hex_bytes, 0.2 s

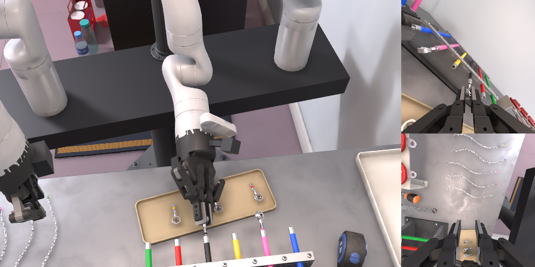R -258 594 290, 0 100 0, -29 0 96, 27. L -1 712 326, 10 14 -99, -66 -73 -17, 8. Camera 1609, -1 82 57, 100 1 0

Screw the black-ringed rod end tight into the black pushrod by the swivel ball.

800800800800800800AF17F87F88038037FCBAFECB
